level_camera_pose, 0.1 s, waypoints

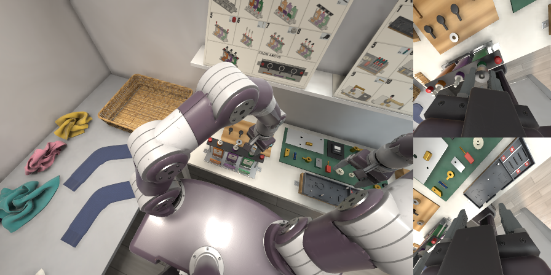R 523 605 194, -1 100 1, 59 1 -80, 74. L 201 634 319, 0 100 0, 53 0 -85, 31. Base. Camera 820, 0 86 51, 100 0 0
R631651299499600501559501420074 L550659330500600500553500415031 B500500500

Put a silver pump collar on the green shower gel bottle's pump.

R631651299500600501559501420074 L550662330500600501582500443020 B500501500
